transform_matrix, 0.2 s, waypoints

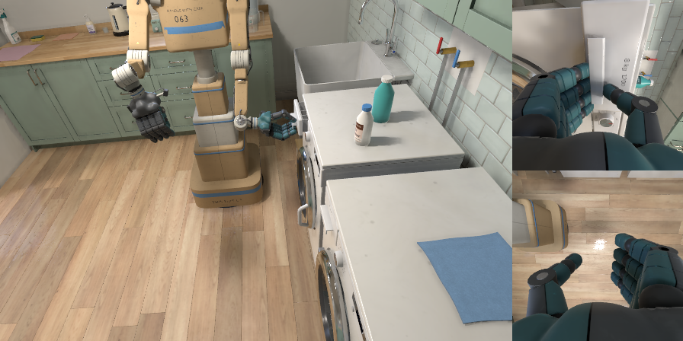R 628 -123 950, -1 28 -96, 100 0 -1, 60, tips 0 -44 181, 43 41 184, 14 41 184, -14 41 184, -43 41 184. L 391 455 757, 1 99 -13, 0 13 99, 17, tips 0 22 177, 43 -20 182, 14 -20 182, -14 -20 182, -43 -20 182. Camera 1801 325 1683, -75 -5 -66, 2 100 -10
right matrix: 0.006 1.000 -0.011 0.628 0.960 -0.002 0.280 -0.123 0.280 -0.012 -0.960 0.950; gripper: 0.060; thumb: 0.000 -0.044 0.181; index: 0.043 0.041 0.184; middle: 0.014 0.041 0.184; ring: -0.014 0.041 0.184; little: -0.043 0.041 0.184
left matrix: -1.000 0.000 0.009 0.391 0.009 0.126 0.992 0.455 -0.001 0.992 -0.126 0.757; gripper: 0.017; thumb: 0.000 0.022 0.177; index: 0.043 -0.020 0.182; middle: 0.014 -0.020 0.182; ring: -0.014 -0.020 0.182; little: -0.043 -0.020 0.182

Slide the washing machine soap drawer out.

right matrix: 0.005 1.000 -0.011 0.628 0.960 -0.002 0.280 -0.123 0.280 -0.012 -0.960 0.949; gripper: 0.061; thumb: 0.000 -0.045 0.181
left matrix: -1.000 0.007 0.008 0.391 0.009 0.137 0.991 0.420 0.006 0.991 -0.137 0.755; gripper: 0.002; thumb: 0.000 0.002 0.170; index: 0.043 -0.011 0.179; middle: 0.014 -0.012 0.179; ring: -0.014 -0.012 0.179; little: -0.043 -0.013 0.179
